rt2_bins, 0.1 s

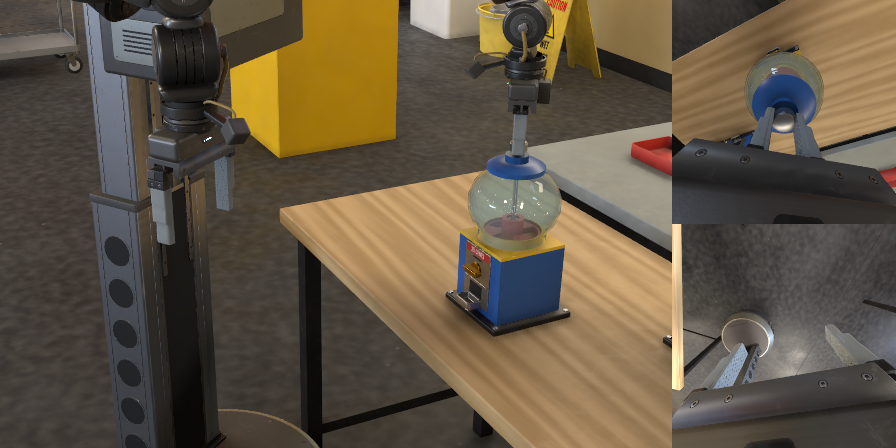R 384 -488 387, 0 0 -100, 0 -100 0, 110. L 570 156 315, 0 0 -100, -35 94 0, 27. Camera 1130 -1421 909, -46 79 -41, 86 50 0

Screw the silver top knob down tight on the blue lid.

0 128 128 128 128 128 128 0 128 128 128 128 128 127 162
